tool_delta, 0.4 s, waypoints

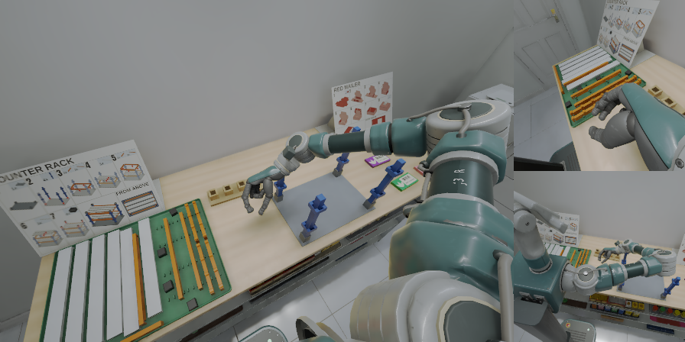R -4 516 309, -14 68 -72, -95 12 29, 17, tips 15 31 125, 24 63 125, 6 63 125, -10 40 66, -22 39 60. Base. Head -26 48. Camera 1601, 0 75 67, 100 0 0

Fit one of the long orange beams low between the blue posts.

R487604566524460473501t500500500i500500500m500500500r500500500l500500500 B500500500
